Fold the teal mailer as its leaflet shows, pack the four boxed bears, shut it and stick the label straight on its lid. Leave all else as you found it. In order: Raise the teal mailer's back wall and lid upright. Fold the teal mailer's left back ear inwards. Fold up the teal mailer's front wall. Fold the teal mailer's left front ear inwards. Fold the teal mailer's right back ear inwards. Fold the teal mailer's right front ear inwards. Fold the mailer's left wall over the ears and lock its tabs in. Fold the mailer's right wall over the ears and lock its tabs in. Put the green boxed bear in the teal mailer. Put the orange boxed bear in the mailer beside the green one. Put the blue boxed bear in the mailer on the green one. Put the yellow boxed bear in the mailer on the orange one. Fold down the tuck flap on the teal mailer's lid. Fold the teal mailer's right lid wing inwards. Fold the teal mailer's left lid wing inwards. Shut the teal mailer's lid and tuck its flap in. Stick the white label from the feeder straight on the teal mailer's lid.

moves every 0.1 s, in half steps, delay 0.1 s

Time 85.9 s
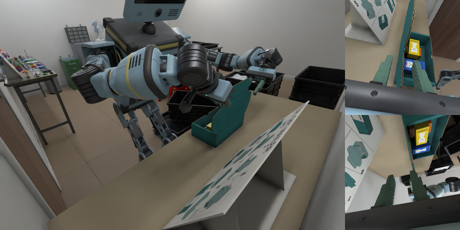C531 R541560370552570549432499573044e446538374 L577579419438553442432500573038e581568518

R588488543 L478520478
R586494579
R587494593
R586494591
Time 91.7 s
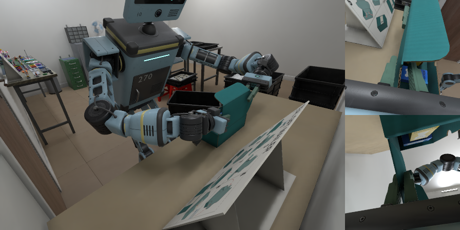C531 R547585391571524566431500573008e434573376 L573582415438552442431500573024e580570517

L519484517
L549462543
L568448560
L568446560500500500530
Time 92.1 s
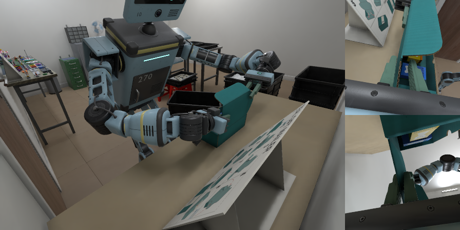C531 R547585391571524566432500573008e434573376 L580577421438553442431500573024e583566521

L571462526494492506500
L581486476481476516500
L566518454474464522500
L535546461471456522500
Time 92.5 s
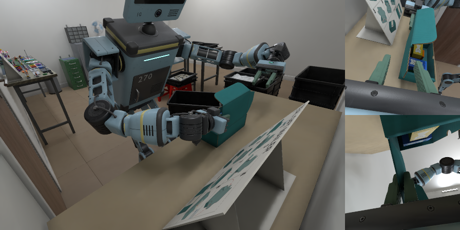C531 R547585391571524566432500573008e434573376 L596571422442542430423501564054e583566521

L508566482477460516500
L493574495484472509500
L490558499491484505500
L493526500
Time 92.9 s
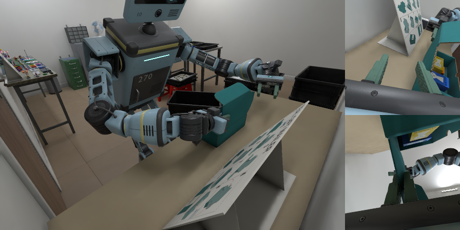C531 R547585391571524566432500573008e434573376 L597585419458525413410500543054e578581531

hold
hold
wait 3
L499502498
hold
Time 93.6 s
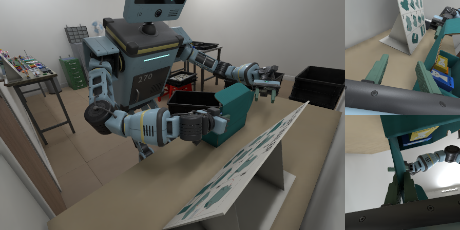C531 R547585391571524566431500573008e434573376 L597587418459524412409500542054e578582531

hold
L498500504
L481500527500494500500
L460500547500492500500
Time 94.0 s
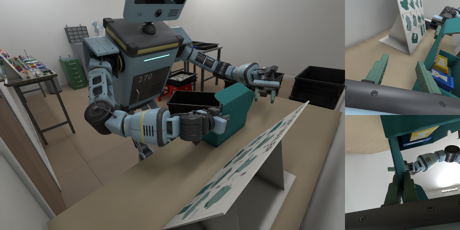C531 R547585391571524567431500573008e434573376 L595587421461525411409500540054e578583535

L446500534500512500500
L438498504498538501500
L432500475498556501500
L430500464500560500500
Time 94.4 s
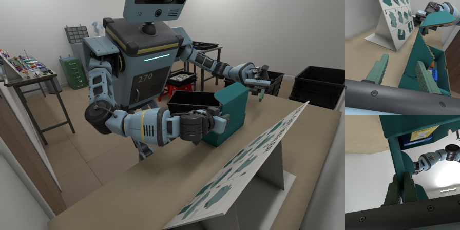C531 R547585391570524567431500572008e434573376 L583587423442524422420500560053e577583532

L438498465499542498500
L452498466499522498492
L469500467
L481500467500502500487
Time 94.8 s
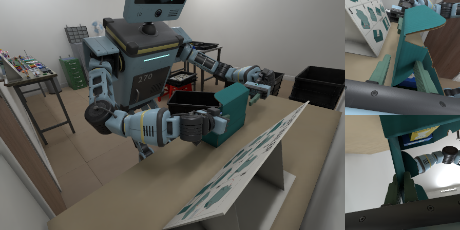C531 R547584391571524567431500573008e434573376 L572587415427524436434500575038e576581518

L489500474
L495500480500500500467
hold
L498500497
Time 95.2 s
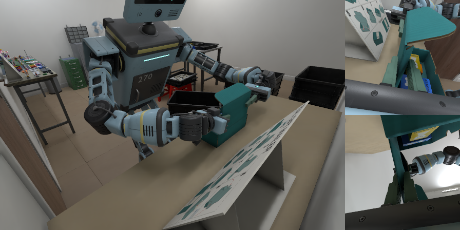C531 R547585391571524566431500573008e434573376 L571587412427524436434500575008e575581514

hold
hold
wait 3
R500500500500502500529 L499498498500498500529
R496500500500506500500 L501498506
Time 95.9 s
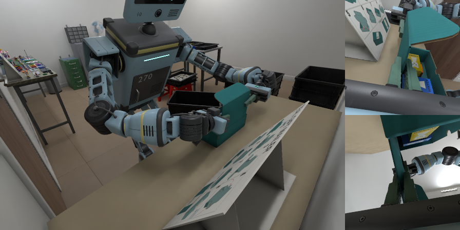C531 R547584391571524567431501573008e434573376 L571587412427524436434500575008e575581514

R486500499500508500540 L506500518500498500540
R466500490500506500535 L516502532500500500535
R454500476500502500463 L531498545500500500515
R449502460499504503500 L549482555508496493500
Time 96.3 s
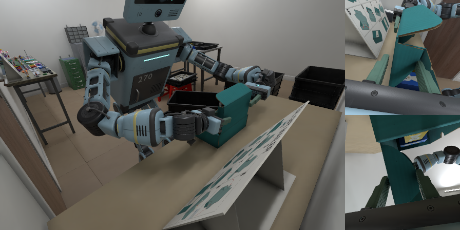C531 R539584387573525563435501576044e426573374 L576586420428525436434500575052e576581520

R455506447498508504500 L559462558516492484500
R475516438490502511500 L549432548524498474500
R499530438482492520500 L529412529535508468500
R522546462478486527500 L502406496543510479500
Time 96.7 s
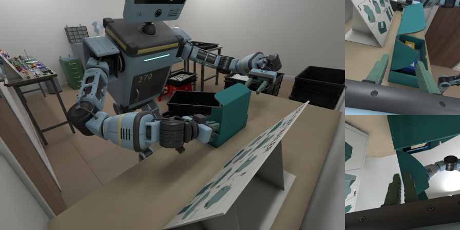C531 R535588376571535561435501576000e425569373 L585572429434548442433499575052e583566524

R538558489477486528500 L477412465547506493500
R545562509476486523500 L452428442543504498500
R543556519481488518500 L435452434534504499500
R542550536486494513500 L421480425521504497500
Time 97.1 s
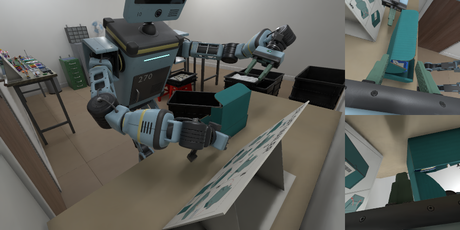C531 R544601376556556560427500568000e443565376 L576557418434565463436477573052e580547503

R536536546 L416502424510502494500
R522520533 L411512423506502494500
R508506509500500500500 L411512423506502494500
R500502500 L412512424506502494500
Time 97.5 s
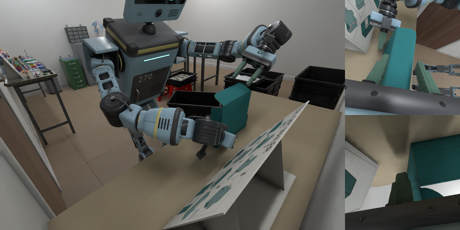C531 R549606383555559559427500568000e448567379 L557558401436571469436475573052e571544488

L417512430504502495500
L449508456
hold
L503500501500500500500
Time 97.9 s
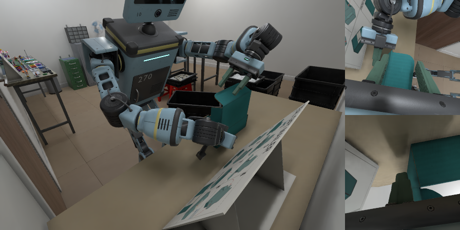C531 R549606383555559559426500568000e447567378 L545560391438573471436475573052e563542479

hold
hold
hold
hold
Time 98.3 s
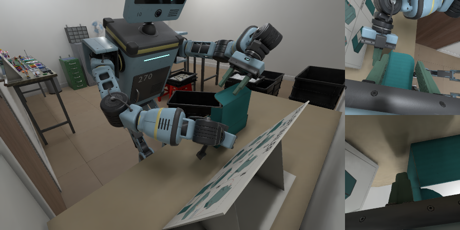C531 R549606383555559559427500568000e447567378 L545560391438573471437474573052e563542479

hold
L503498501
hold
hold
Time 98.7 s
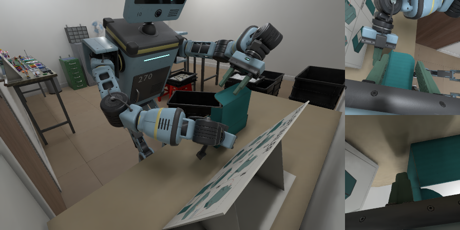C531 R549606383555559559427500568000e447567378 L546560391438573471437474573052e563542479

hold
R497500502 L497534495
R491500505 L496564493499498498500
R490500506 L495564499500498500500
R491498505 L494548506500500500500
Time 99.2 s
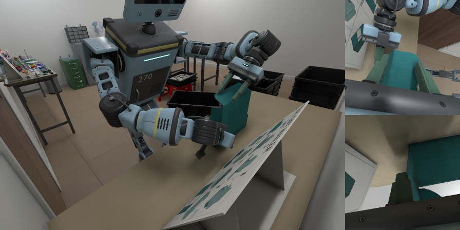C531 R548606383555559559426500568000e445567378 L545568391438573471436475573052e564548480

R495500503e491494496 L488540512490500492500
L485532518479500480491
L481526523470500473500
L480522526465500467500e544526571
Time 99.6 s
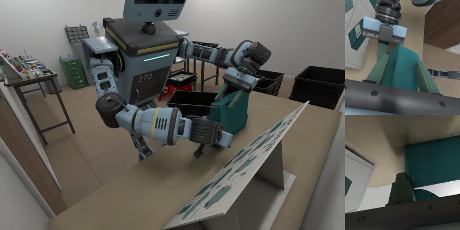C531 R547606384555559559427500568000e444567377 L542576394445575463434489575044e571556490

L478522527461500465496
L477526528462500467500
L477532528461498465500
L477538528458498460500
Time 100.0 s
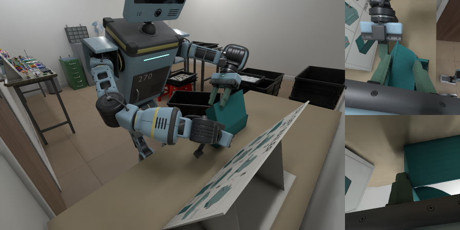C531 R547606384555559559427500568000e444567377 L537580400464572441436528572043e579561505

L479542524457500458500
L483544519458500460500
L486542515457500463497e484578544
L490534511465500467500e478578538
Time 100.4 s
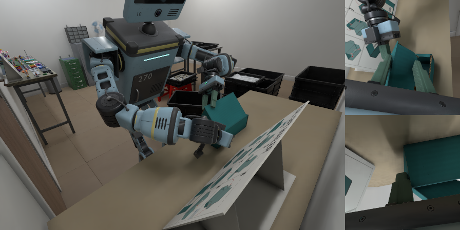C531 R547606384555559559427500568000e445567377 L532588406484556419451567556042e578574516

L496526505471500475500e479558528
L498522504479500480500
L498524504487498486494
L498520504503498501500
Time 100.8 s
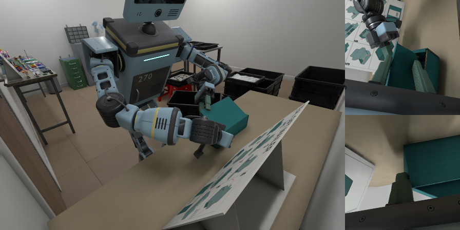C531 R547606384555559559427500568000e445567377 L529594408492541409464584541038e575584522

L499516503513500511500
L500510500511500510500
hold
hold
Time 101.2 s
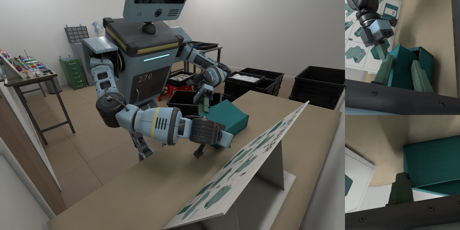C531 R547606384555559559427500568000e445567377 L528596409490545411460580545036e575583522

hold
L502502499525500518500e519454477
L499502503548500539500
R486480480503502498530 L496504505552500546508
